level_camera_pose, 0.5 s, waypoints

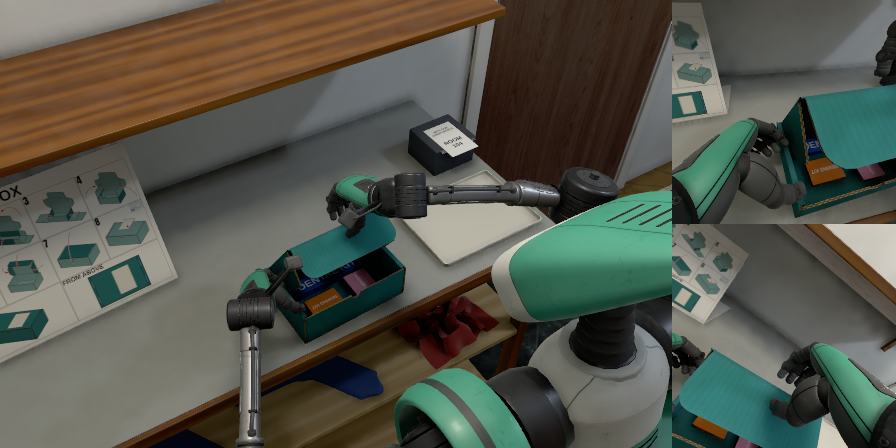R 8 904 920, -19 97 16, -53 -23 82, 30, tips 15 25 125, 21 69 125, 4 70 125, -12 70 121, -27 73 109. L -98 1022 840, 48 81 34, 60 -2 -80, 55, tips 21 -13 124, 23 -83 126, 4 -83 125, -13 -84 122, -27 -85 109. Base. Camera 1110, 0 70 71, 100 1 0
R502726480481597516447477582030t500500500i500500500m500500500r500500500l500500500 L475756460548581534560498420055t500500500i500500500m500500500r500500500l500500500 B500500500

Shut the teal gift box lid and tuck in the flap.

R505738476467586538453450573049t500485500i500505500m500504501r499504500l500504500 L476759460548582532560496420056t494501500i498501500m500501500
